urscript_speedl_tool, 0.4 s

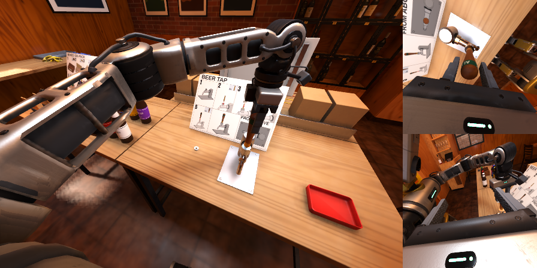R 288 61 127, -94 15 32, 33 4 94, 110. L 159 246 322, 0 100 0, -18 0 -98, 46. Base. Camera 495, 0 67 75, 100 0 0

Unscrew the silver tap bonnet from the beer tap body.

speedl(in_tool([0.000, 0.000, 0.000, 0.00, 0.00, 0.00]), a=5) # right
rq_move(0) # right
speedl(in_tool([0.000, 0.000, 0.000, 0.00, -0.01, 2.08]), a=5) # left
rq_move(147) # left
set_base([0.000, 0.000, 0.000])
